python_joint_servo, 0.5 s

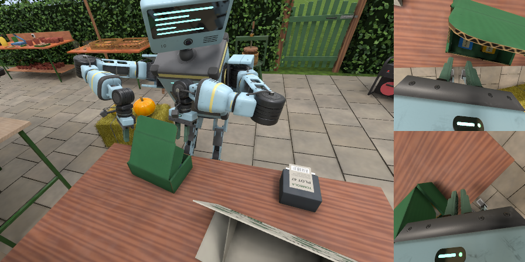R joints 147 47 -117 128 -97 76 -65, 457 -218 118, 27 -10 -96, -56 -82 -7, 8. L joints 123 29 -81 126 82 -95 87, 425 71 161, 28 -6 -96, -15 -99 1, 30. Torso joints 368. Base. Camera 944 381 657, -72 -33 -62, -35 93 -9
right.servo_j([2.560, 0.814, -2.044, 2.233, -1.687, 1.330, -1.138])
right.gripper.move(0.008)
left.servo_j([2.150, 0.513, -1.421, 2.199, 1.423, -1.659, 1.516])
left.gripper.move(0.030)
torso.move(0.368)
base.move(0.000, 0.000, 0.000)

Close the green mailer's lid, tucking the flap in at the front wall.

right.servo_j([2.502, 0.831, -2.021, 1.892, -1.464, 1.287, -1.221])
right.gripper.move(0.000)
left.servo_j([2.188, 0.413, -1.376, 2.061, 1.571, -1.711, 1.491])
left.gripper.move(0.026)
